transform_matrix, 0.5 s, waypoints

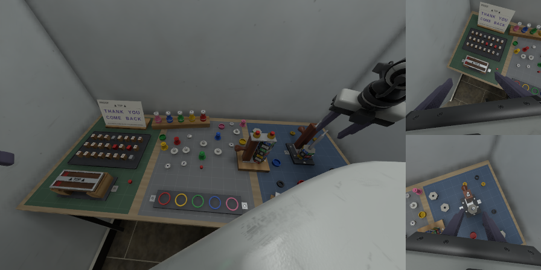R 251 -591 1009, 17 -29 -94, -86 -51 0, 55. L 428 320 1138, 37 0 -93, 0 -100 0, 128. Base. Head -25 48. Camera 141 -33 1360, 61 -28 -74, -42 -91 0
right matrix: 0.483 -0.860 0.168 0.251 -0.810 -0.511 -0.287 -0.591 0.333 0.002 -0.943 1.009; gripper: 0.055
left matrix: 0.928 -0.001 0.373 0.428 -0.001 -1.000 -0.002 0.320 0.373 0.002 -0.928 1.138; gripper: 0.128
base: 0.000 0.000 0.000
head: -0.438 0.837

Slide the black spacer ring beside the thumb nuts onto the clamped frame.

right matrix: 0.493 -0.859 0.138 0.317 -0.826 -0.512 -0.234 -0.700 0.272 0.001 -0.962 1.038
left matrix: 0.928 -0.001 0.373 0.428 0.000 -1.000 -0.002 0.320 0.373 0.002 -0.928 1.138
base: 0.001 0.000 0.000
head: -0.423 0.835
